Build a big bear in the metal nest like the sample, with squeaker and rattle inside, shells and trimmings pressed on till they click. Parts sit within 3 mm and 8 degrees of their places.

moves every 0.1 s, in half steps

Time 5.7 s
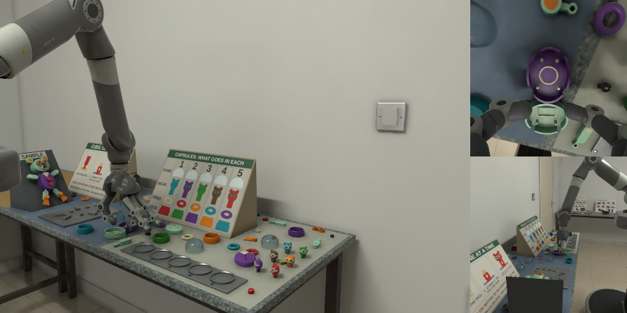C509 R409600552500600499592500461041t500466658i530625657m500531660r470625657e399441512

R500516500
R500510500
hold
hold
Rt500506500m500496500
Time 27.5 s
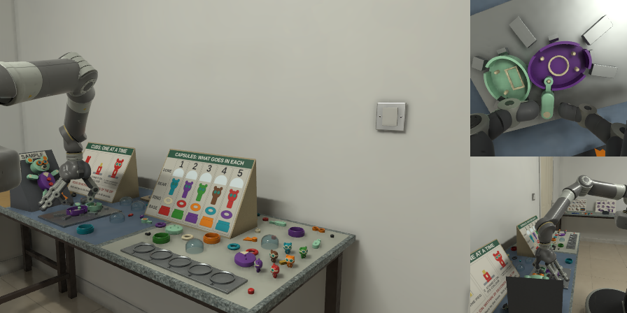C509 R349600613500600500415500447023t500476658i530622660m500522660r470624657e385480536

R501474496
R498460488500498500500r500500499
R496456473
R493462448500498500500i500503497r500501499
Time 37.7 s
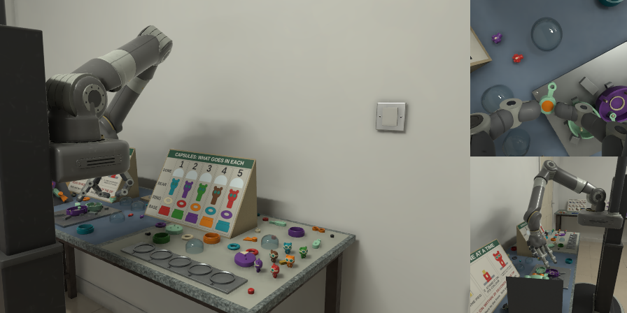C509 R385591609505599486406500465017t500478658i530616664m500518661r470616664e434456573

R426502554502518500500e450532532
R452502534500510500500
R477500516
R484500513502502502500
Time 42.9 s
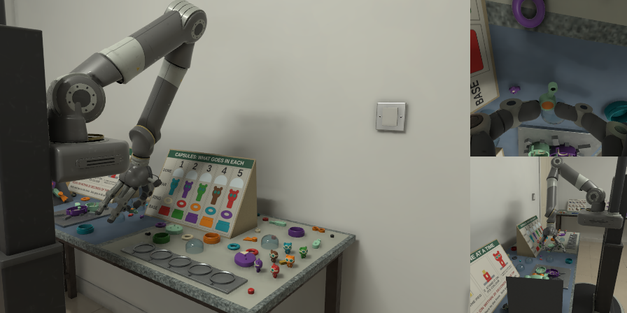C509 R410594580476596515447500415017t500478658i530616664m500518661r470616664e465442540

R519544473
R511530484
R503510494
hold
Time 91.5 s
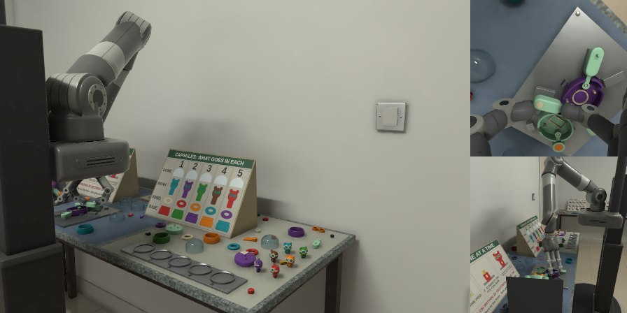C509 R368594598498600501400497508033t500470658i530614666m500526660r470616664e419444570

R502504498498498498500
R502504498
R500504500
R500508500
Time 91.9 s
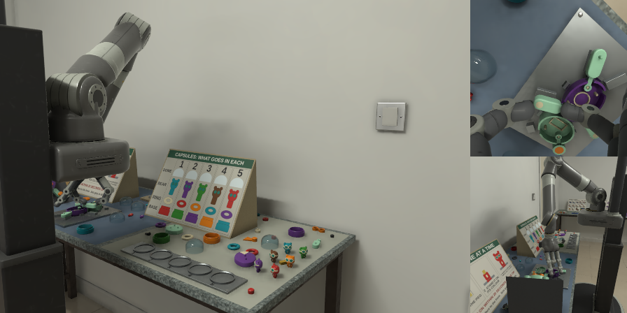C509 R368595598499600500400499507033t500470658i530614666m500526660r470616664e418445571

R500510500
R500510500
R500510500
R500510500
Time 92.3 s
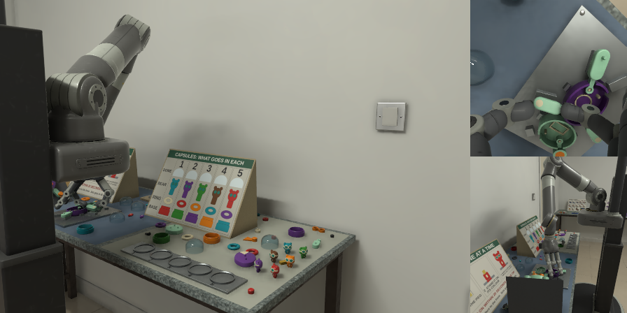C509 R368597598499600500400499507033t500469658i530614666m500526660r470616664e418447572

R500508500
R500508500
hold
R500508500
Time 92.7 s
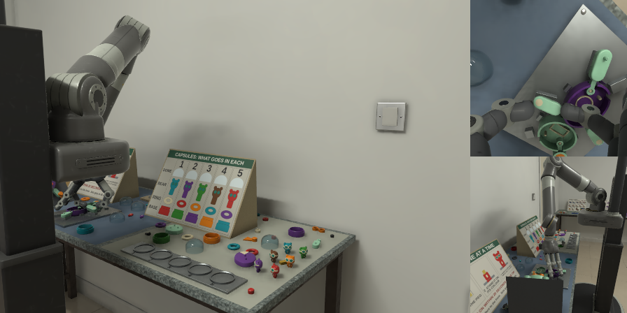C509 R368598598499600500400499507033t500469657i530614666m500525659r470616664e417447572

hold
hold
R500500500
R500492500
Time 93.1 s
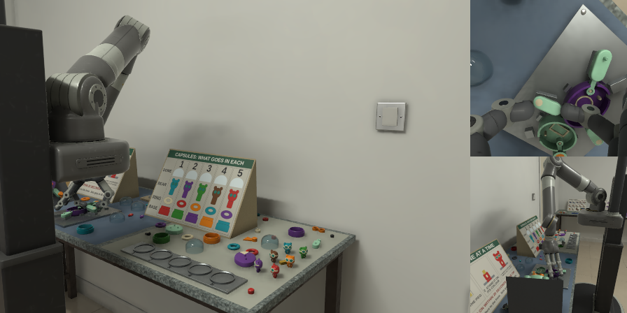C509 R368598598499600500400499507033t500469657i530614666m500526659r470616664e417447572

R500484500
R500480500
R500480500t500501500m500499500
R500480500t500505501i500511491m500496501r500509493
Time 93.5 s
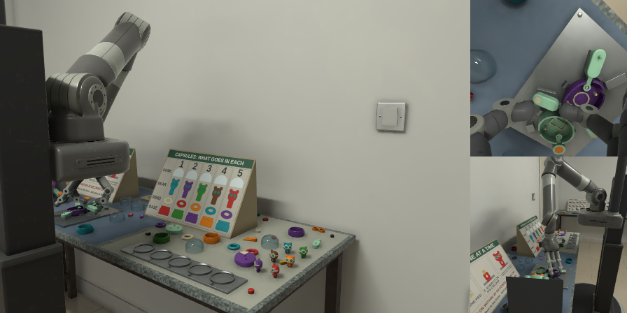C509 R368595598499600500400499507030t500470657i530614666m500524659r470616664e418444570

hold
Rt500505500i500509492m500495500
R500500500t500504500m500495500
Rt500504500m500495500
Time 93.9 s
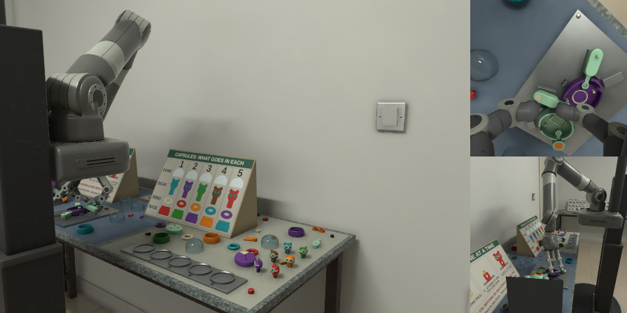C509 R368593598499600500400499507020t500476658i530622660m500519660r470625657e419443570

Rt500504500m500495500
Rt500504500m500495500
Rt500504500m500495500
Rt500505500m500495500
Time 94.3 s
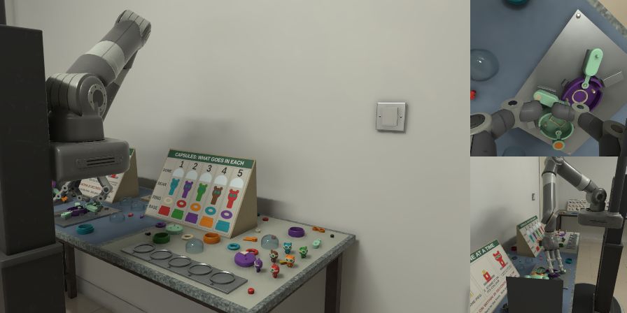C509 R368593598499600500400499507011t500479658i530621661m500513660r470625657e419443570

Rt500505499m500495500
Rt500505499m500495500
Rt500499500i500503497m500506500
R500500500500506500500t500491500m500515500
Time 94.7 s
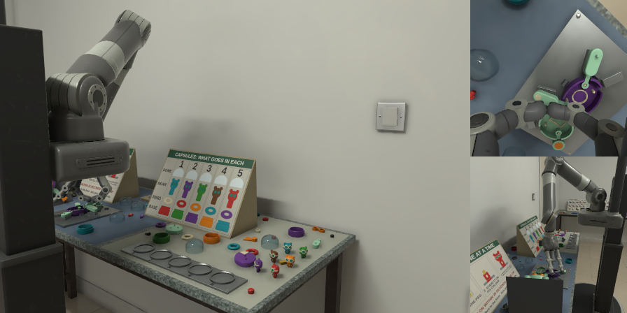C509 R368593598499600500400499507001t500484658i530620661m500509660r470625657e419443570

R500498500498514502500
R502498500496522501500i500503497
R502500500496530501500
R502498502495540503500i500503497
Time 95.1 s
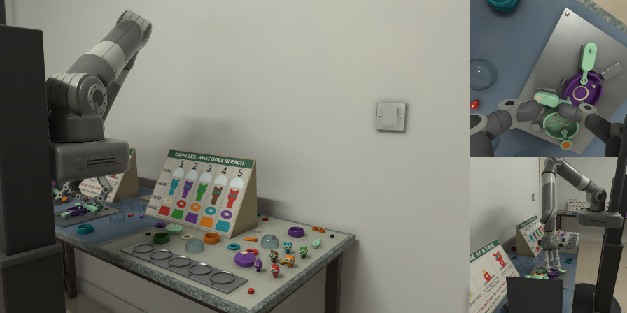C509 R368593598497600498403498524024t500476658i530618662m500523660r470625657e419444570

R502498502493548505500i500506494
R502498500493550505500
R502498500495550505500
R502498500495550507500
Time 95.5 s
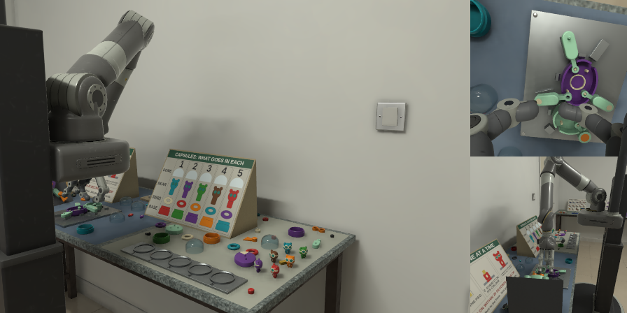C509 R368592599492600495419497559025t500475658i530619662m500523660r470625657e421443569

R502498500495550507500
R504498501497550508500
R502498500499550508500
R502496500499550508500
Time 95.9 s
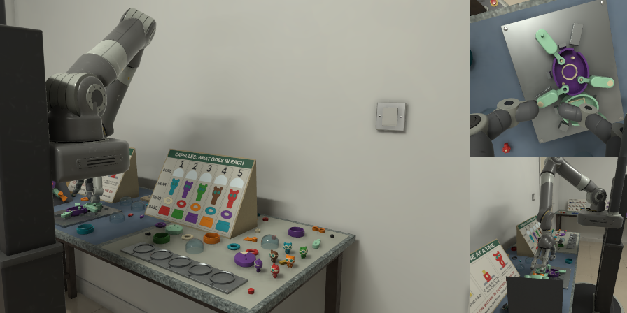C509 R368592599486599496444495583025t500475658i530619662m500523660r470625657e423442568

R502496498499550508500
R502498498499550508500
R502498498499552508500
R502498500501552508500
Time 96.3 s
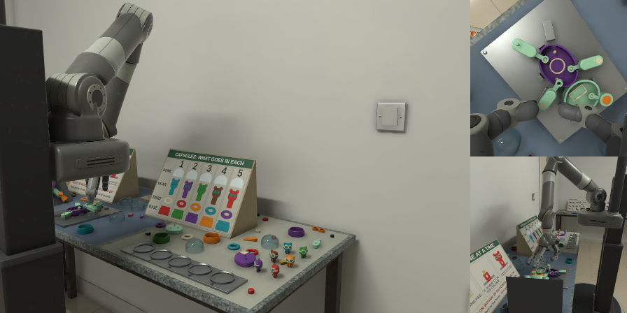C509 R369591599479598503486494599025t500475658i530619662m500523660r470625657e421438565

R500498498503550509500
R500498498503542507500i500503497
R500498498503536505500
R502498500501528504500i500503497
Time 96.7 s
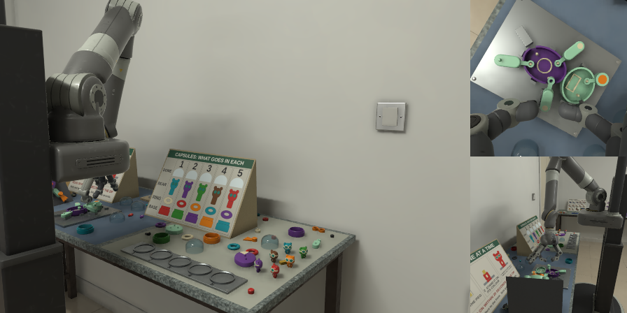C509 R369591599477596513521492598025t500475658i530618663m500523660r470625657e413433563

R500498500502520502500i500503497
R502500500502514502500
R500500498502508502500i500505496
R500500498500504500500
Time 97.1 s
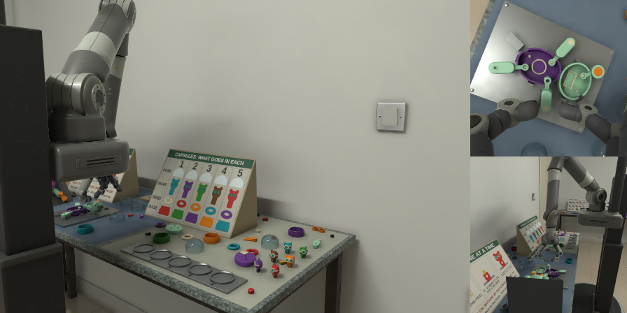C509 R369591599476596516532492594025t500475658i530616664m500523660r470625657e410432562

R500500500i500506495
Ri500505496
Ri500505496
hold
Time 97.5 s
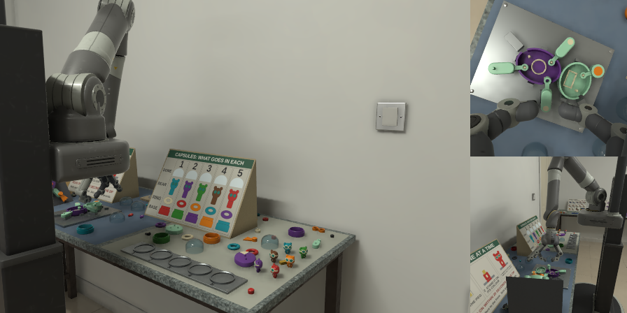C509 R369591599477596516533492594025t500475658i530623659m500523660r470625657e409432562

R500510500
R500520500i500502498
R502524500498502502500
R502524500
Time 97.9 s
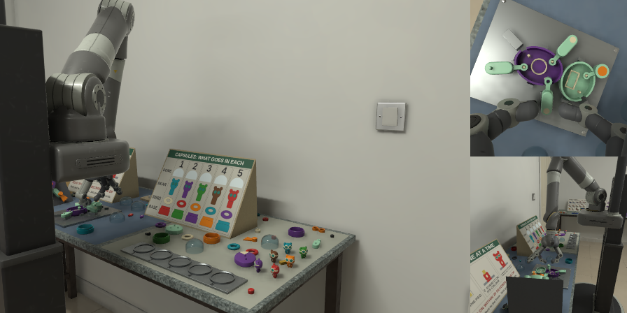C509 R369594599476596516533493594025t500475658i530623659m500523660r470625657e408435565

R502522500
R500516500
R500508500
R500504500
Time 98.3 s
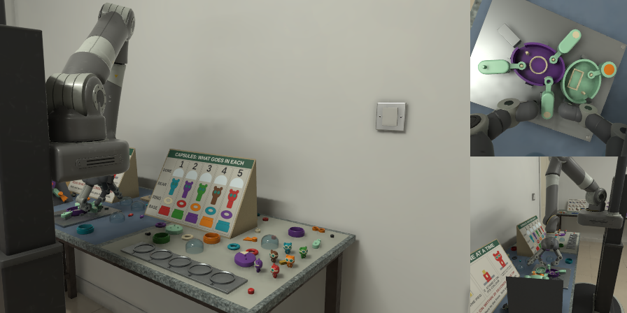C509 R369598599476596515534493594025t500475658i530623659m500523660r470625657e407438567

hold
hold
Rt500503500i500502498m500496500
Rt500505500m500495500
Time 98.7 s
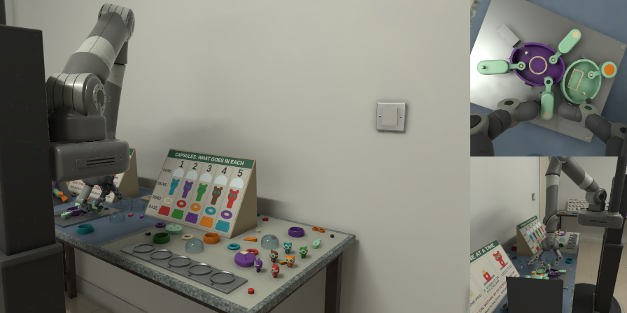C509 R369598599476596515534493594024t500475658i530623659m500522660r470625657e407438567

Rm500495500
Rt500504500m500495500
Rt500503500m500495500
Rt500503500m500495500
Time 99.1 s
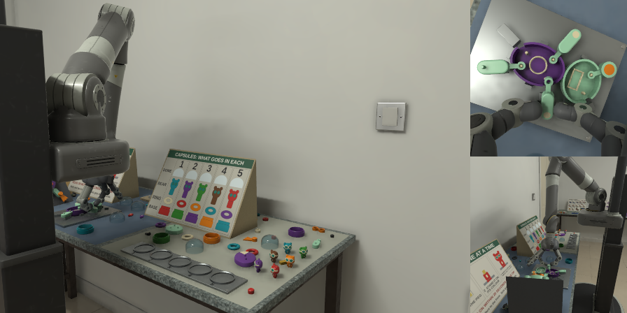C509 R369598599476596515534493594014t500480658i530622660m500517660r470625657e407438567

Rt500504500m500495500
Rt500500499i500502498m500498499r500499501
Ri500500499m500498498r500497502
R500500500i500499501r500496503
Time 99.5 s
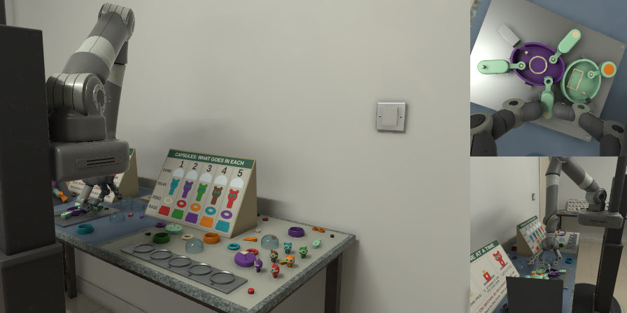C509 R369598599476596515534493594011t500480658i530619662m500514660r470622659e407438567

R500498500r500497503
R500494500t500502499i500501499m500498499r500495504
R500492500
R498490500497500495500
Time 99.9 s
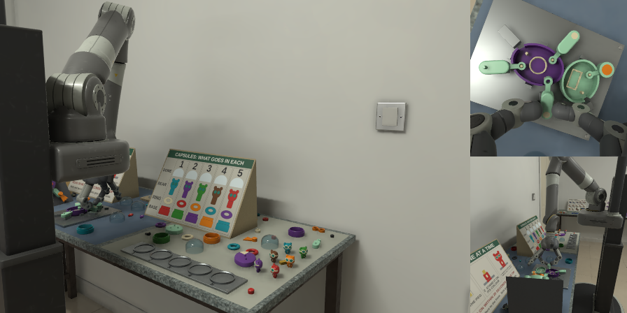C509 R369597599477596515534493594011t500480658i530619662m500514660r470617663e408437567

R498490500493498491500i500498501r500498501
R496490501491498484500i500497502r500499501
R494490501487498480500i500497502e458494495
R494492501486498477500e460498497
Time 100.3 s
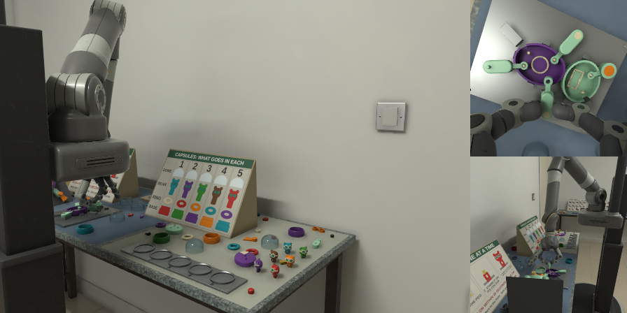C509 R368595599489599507532497595011t500480658i530617663m500514660r470616664e401435565

R496496501488498478500
R496498499491498484500
R496498499494498489500
R498498500
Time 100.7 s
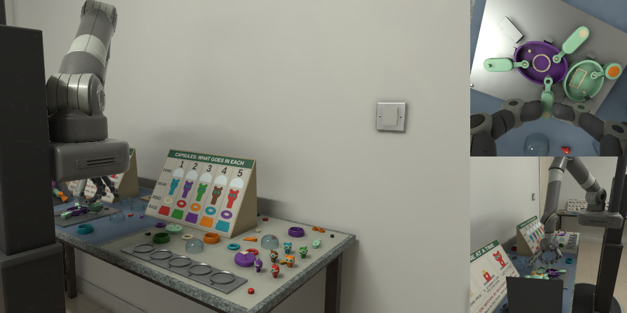C509 R368594599500600501530500595011t500480658i530616664m500514660r470616664e394436565

R498498500498500498500
hold
R502500500
hold
hold
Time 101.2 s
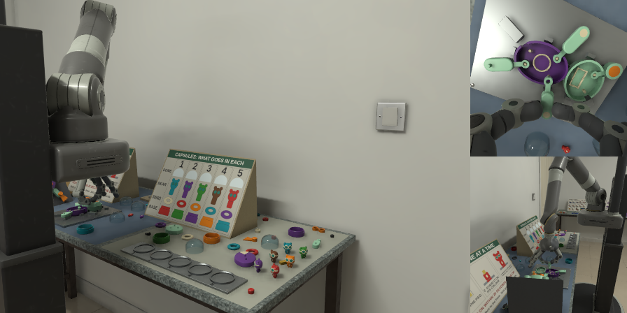C509 R368594599500600500531500595011t500480658i530616664m500514660r470616664e394436565

R500502500500502500500
R500504500500504500500
R500506500
R502508500
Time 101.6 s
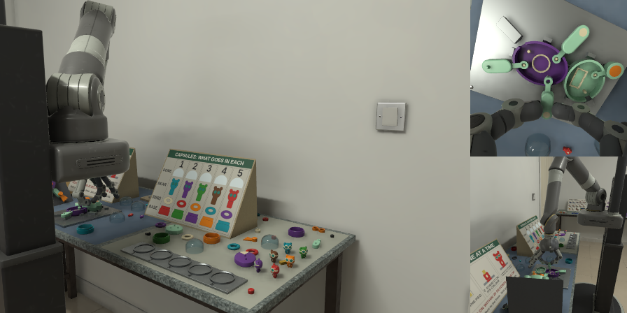C509 R368595599500600500532500595011t500480658i530616664m500514660r470616664e393437566

R502510500
R500510498
R500510498
R500510500
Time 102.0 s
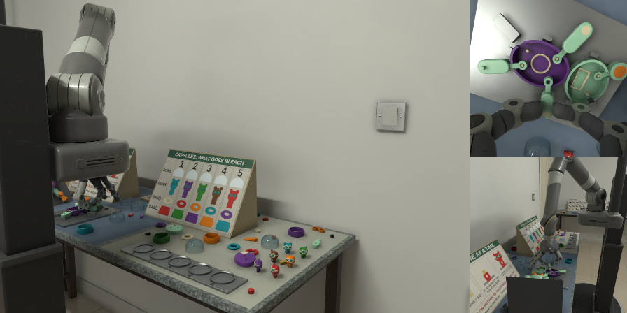C509 R368597599500600500532500595011t500480658i530616664m500514660r470616664e393438567

R500508500
R500506500
R500506500
R500506500
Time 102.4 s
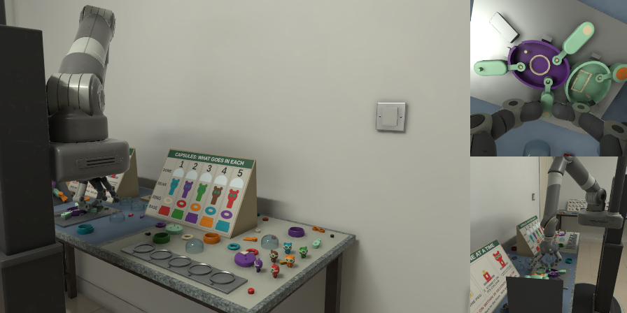C509 R368599599500600500532500595011t500480658i530616664m500514660r470616664e392439568

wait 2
Rt500501499m500499500
Rt500501500
Rt500499500m500501500
Rt500497500m500502500
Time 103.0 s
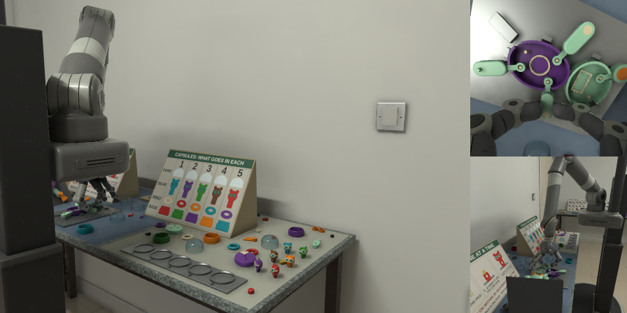C509 R368600599500600500532500595011t500480658i530616664m500514660r470616664e392440568

Rt500496500m500504500
Rt500495500i500503498m500507500r500503498
Rt500497500i500505496m500506500r500506495
Ri500506495r500506495
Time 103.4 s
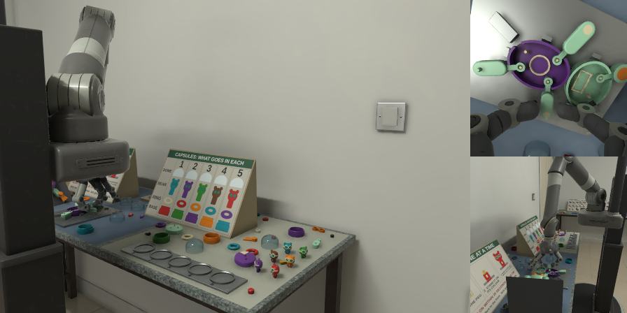C509 R368600599500600500532500595022t500476658i530620661m500521660r470619662e392440568

Ri500505496r500504496
Ri500504497m500501500r500505496
hold
Rr500505496
Rr500504496
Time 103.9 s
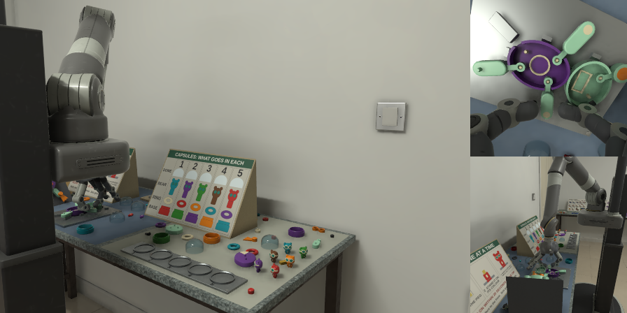C509 R368600599500600500532500595024t500475658i530625657m500522660r470622660e392440568

Rr500502498
hold
R500498498t500496500m500504500
R500486498
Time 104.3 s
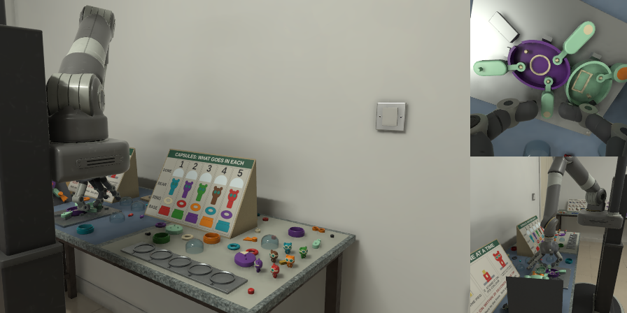C509 R368599599500600500532500595027t500473658i530625657m500524660r470624657e392440568

R500470500t500497500
R502452500
R506436503m500501500
R517418507500496500500
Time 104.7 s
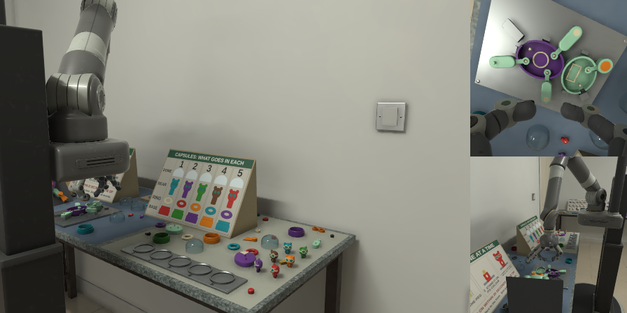C509 R369587599500600500532500595031t500471658i530625657m500526660r470624657e395432562

R531408511500492500500
R548410518500488502500
R561420524498486502500
R572432530498482500500
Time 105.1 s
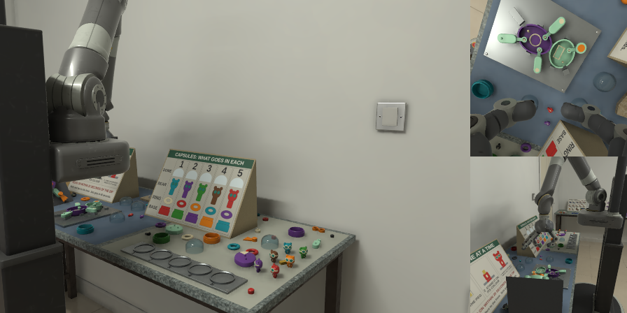C509 R378570603500600501524499597032t500471658i530625657m500527660r470624657e407421551

R577440535498480500500
R582448540498478500500
R586456545500476500500
R587460547500476500500
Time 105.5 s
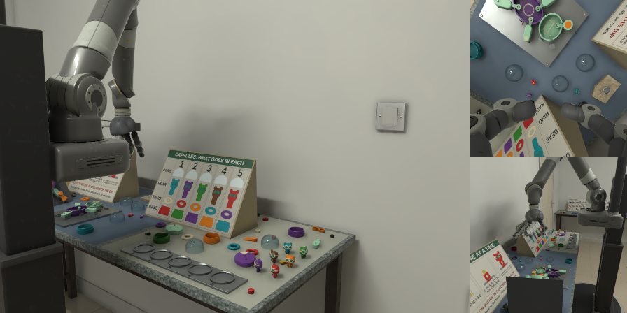C509 R399557613499600500504500600032t500471658i530625657m500527660r470624657e418419545

R585462551500474500500e549508496
R582462554500474498500e546514502
R580462556500474498500e539516507
R577462558500472500500e535520510
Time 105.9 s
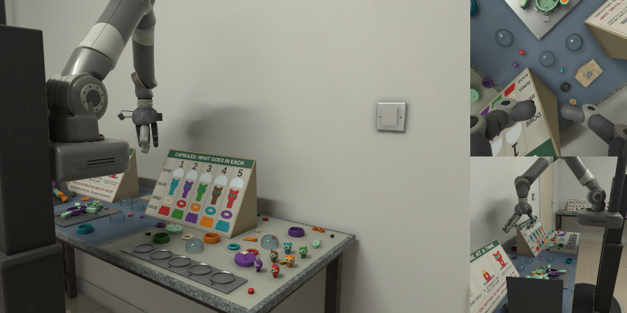C509 R417548626500600500484500599032t500471658i530625657m500527660r470624657e429421545

R575460561500472500500e532524516
R572464567500470500500
R569472572500470498500
R563498573500470498500
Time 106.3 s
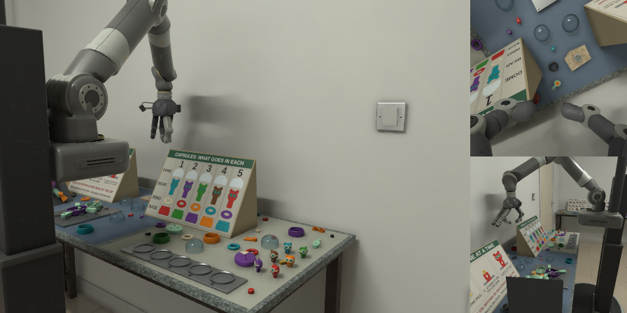C509 R431541639500600500464500593032t500471658i530625657m500527660r470624657e436428550

R555528572500470500500
R541562558502478500500
R524588539502486498500
R509600520502492498500
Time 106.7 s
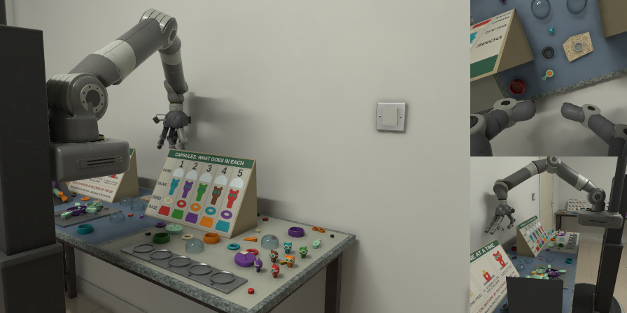C509 R441556652499600499448500585032t500471658i530625657m500527660r470624657e441443562

R502604511502496498500
R501606504502498498500
R498604500
R496592497
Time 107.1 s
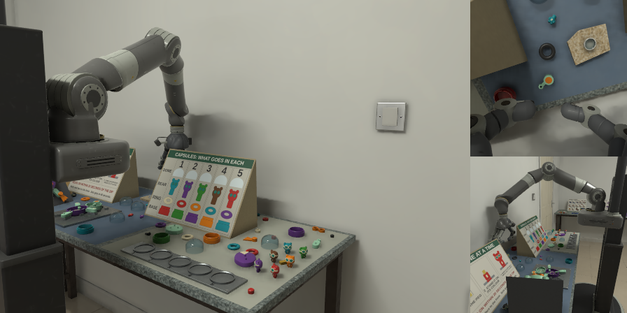C509 R441579653500600499447501585032t500471658i530625657m500527660r470624657e442456569

R498576500e511544516
R500556500
R500540498
R498526500
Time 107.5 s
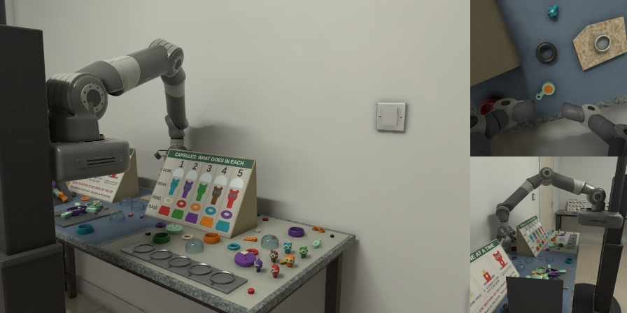C509 R441591653500600500447500585032t500471658i530625657m500527660r470624657e444464572

R498516500
hold
hold
hold
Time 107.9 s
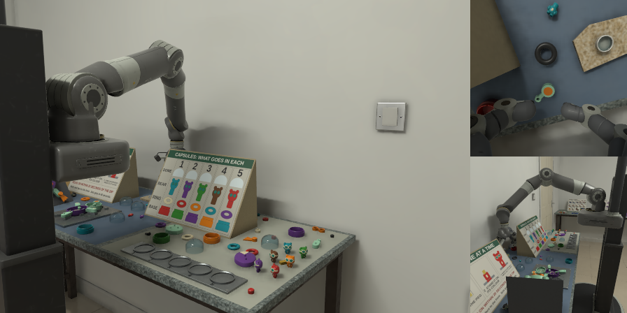C509 R441592653500600500447500585032t500471658i530625657m500527660r470624657e444465573

R500514500500498500500
R500530500500496500500
R498540498500496500500
R498540498500496500500
